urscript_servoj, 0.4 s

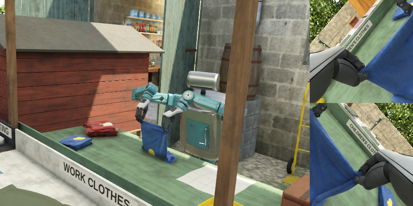R joints 111 40 -73 110 66 -83 55, 583 -122 206, 11 3 -99, 96 25 11, 0, tips 16 42 123, 19 57 125, 4 55 124. L joints 121 38 -85 108 70 -76 58, 587 105 207, 10 -3 -99, -96 26 -11, 0, tips 18 -43 123, 22 -57 126, 4 -54 124. Torso joints 166. Base. Camera 1865 1278 718, -69 -69 -20, -72 69 6
servoj([1.9450, 0.6924, -1.2709, 1.9237, 1.1487, -1.4552, 0.9612]) # right
rq_move(255) # right
set_thumb([0.016, 0.042, 0.123]) # right
set_index([0.019, 0.057, 0.125]) # right
set_middle([0.004, 0.055, 0.124]) # right
servoj([2.1154, 0.6630, -1.4854, 1.8865, 1.2272, -1.3236, 1.0208]) # left
rq_move(255) # left
set_thumb([0.018, -0.043, 0.123]) # left
set_index([0.022, -0.057, 0.126]) # left
set_middle([0.004, -0.054, 0.124]) # left
set_torso([0.166])
set_base([0.000, 0.000, 0.0000])

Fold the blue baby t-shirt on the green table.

servoj([1.8808, 0.6376, -1.3496, 1.7550, 1.0696, -1.3269, 0.8962]) # right
set_thumb([0.018, 0.064, 0.113]) # right
set_index([0.020, 0.038, 0.117]) # right
set_middle([0.004, 0.049, 0.121]) # right
servoj([2.0276, 0.5992, -1.5445, 1.7139, 1.1530, -1.2136, 0.9560]) # left
rq_move(253) # left
set_thumb([0.018, -0.064, 0.112]) # left
set_index([0.019, -0.039, 0.118]) # left
set_middle([0.005, -0.047, 0.121]) # left
